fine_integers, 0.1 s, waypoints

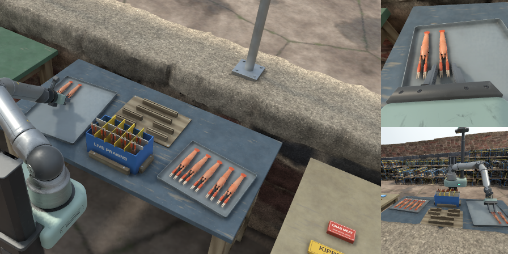R 619 435 21, 76 9 -65, 12 -99 0, 36. Base. Camera -639 -761 1401, 69 27 -67, 45 -88 11
61911,43453,2100,-28007,-1690,-13012,3565,0,0,0

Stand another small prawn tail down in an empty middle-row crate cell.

61820,43499,2243,-28003,-1695,-13007,3310,-1,11,1
